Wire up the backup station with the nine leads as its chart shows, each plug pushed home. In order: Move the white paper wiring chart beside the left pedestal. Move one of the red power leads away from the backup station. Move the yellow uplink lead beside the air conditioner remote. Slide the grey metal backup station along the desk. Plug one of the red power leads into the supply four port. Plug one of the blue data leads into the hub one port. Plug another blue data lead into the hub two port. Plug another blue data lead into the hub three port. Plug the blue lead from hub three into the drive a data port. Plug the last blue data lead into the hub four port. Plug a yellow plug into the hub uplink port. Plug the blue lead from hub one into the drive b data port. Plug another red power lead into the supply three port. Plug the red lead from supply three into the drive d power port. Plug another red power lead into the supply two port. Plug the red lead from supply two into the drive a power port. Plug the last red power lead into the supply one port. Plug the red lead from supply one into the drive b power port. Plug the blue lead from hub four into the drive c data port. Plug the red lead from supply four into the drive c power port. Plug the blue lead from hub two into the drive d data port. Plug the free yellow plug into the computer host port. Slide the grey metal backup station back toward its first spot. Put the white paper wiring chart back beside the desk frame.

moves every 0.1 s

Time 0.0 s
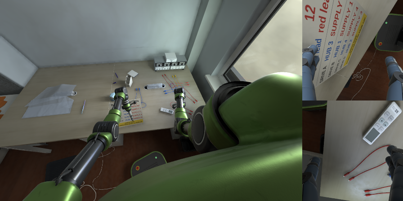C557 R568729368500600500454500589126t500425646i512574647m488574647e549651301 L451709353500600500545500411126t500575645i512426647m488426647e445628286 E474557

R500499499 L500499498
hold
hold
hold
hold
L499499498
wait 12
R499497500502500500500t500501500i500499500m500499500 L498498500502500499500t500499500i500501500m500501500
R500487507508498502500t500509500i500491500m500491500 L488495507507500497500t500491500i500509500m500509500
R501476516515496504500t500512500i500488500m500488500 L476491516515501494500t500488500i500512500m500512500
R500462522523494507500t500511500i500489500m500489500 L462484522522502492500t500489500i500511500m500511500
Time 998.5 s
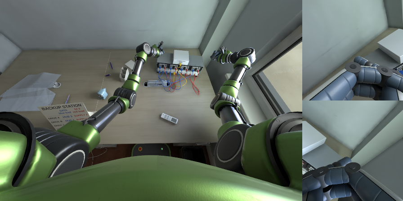C562 R626629430495526597574435521000t500489635i512451576m488451577e596619308 L516629445529523593574556463000t500511635i512550578m488548576e465619316 E500562

R499523498e501522502 L499524499m500449577e500522502
R499524498e501522502 L498524499e500522502
R499522498e501522502 L498522499e500522502
R499523499e501522502 L498523499e500522502
R498522499e501522502 L499522498e501522502
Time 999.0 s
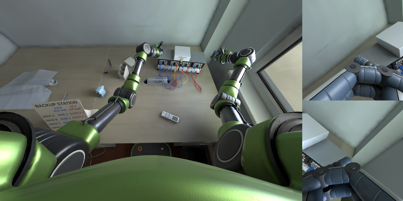C562 R626629430496526597574435521000t500489635i512451577m488451577e596618308 L516629445529522593574556463000t500511635i512550578m488548576e464619316 E500562

R498524499e500522502 L499524498e501522502
R499523499e500522502 L499523498e501521502
R499522498e501521502 L499523499e501521502
R499521498e501521502 L499521499e501521502
R499520498e501521502 L499521499e501521502
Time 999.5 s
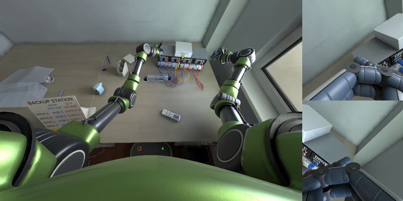C562 R626629430495526597574435521000t500489635i512451577m488451577e596619308 L516629445529522593574556463000t500511635i512550579m488548576e465619316 E500562

R499523499e501522502 L499523498e500522502
R499524499e500522502 L499524498e500522502
R499523499e500522502 L499523499e500522502
R498522499e500522502 L499523499e500522502
R498522499e500522502 L499523499e500522502
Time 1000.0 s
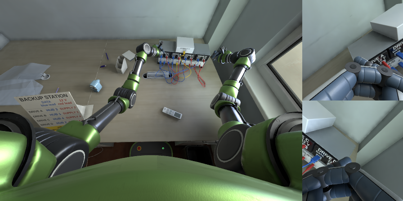C562 R626629430496526597574435521000t500489635i512451577m488451577e596618308 L516629445529522593574556463000t500511635i512550579m488548576e465619316 E500562

R499522499e501522502 L499523498e500522502
R499523498e501522502 L499523499e500522502
R499523498e501522502 L499523499e500522502
R499523498e500522502 L499523499e500522502
R499522499e501522502 L499522498e500522502
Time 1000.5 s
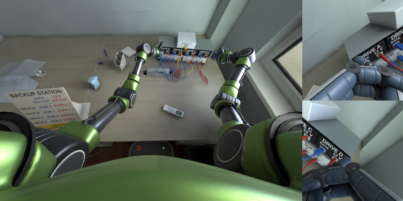C562 R626629430495526597574435521000t500489635i512451577m488451577e596619308 L516629445529522593574556463000t500511635i512550579m488548576e465618316 E500562

R499522499e501522502 L499522498e500522502
R499520499e501521502 L499520499e500522502
R499516499e501521503 L499517499e501521503
R499511499e501515503 L499512499e501515503
R499506499e501508502 Le500508502
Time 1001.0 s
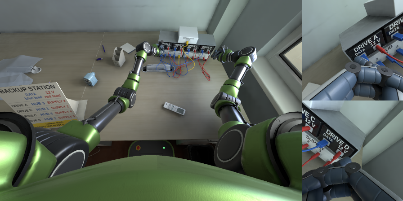C562 R626627430495526597574435521000t500489635i512451577m488451577e596619308 L516627445529523593574556463000t500511635i512550579m488548576e465619317 E500562

hold
L499500498
hold
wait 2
L499500499
hold
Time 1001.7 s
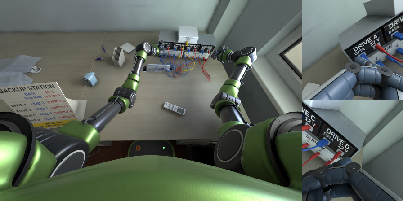C562 R626627431496526597574435521000t500489635i512451577m488451577e596619309 L516627445529523593574556463000t500511635i512550579m488548576e465619317 E500562

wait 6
Lt500498499i500469560m500471561
Lt500492498i500497518m500498519
Lt500493500i500497519
Lt500496501i500496518m500497518
Lt500497502i500497518m500498517
Lt500498503i500497517m500498517
